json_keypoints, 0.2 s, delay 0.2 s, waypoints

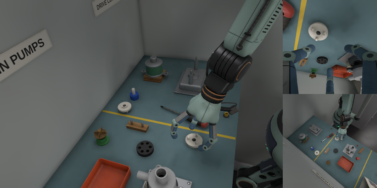R 318 190 960, 31 18 -93, -3 98 18, 79, tips 0 -48 146, 41 24 146, -41 24 146. Base. Camera 241 622 1473, 36 -70 -62, -92 -37 -11
{"arm": {"points": [281.0, 169.0, 1072.4, 320.0, 141.8, 951.7, 316.8, 238.8, 969.1], "thumb": [0.0, -47.6, 146.3], "index": [40.6, 23.8, 146.4], "middle": [-40.7, 23.9, 146.4]}, "base": [0.0, 0.0, 0.000]}

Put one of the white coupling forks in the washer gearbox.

{"arm": {"points": [299.8, 157.1, 1064.2, 320.4, 117.9, 942.2, 311.4, 216.2, 949.2], "thumb": [0.0, -47.8, 146.4], "index": [40.9, 24.0, 146.4], "middle": [-40.9, 24.1, 146.4]}, "base": [0.1, -0.4, 0.000]}
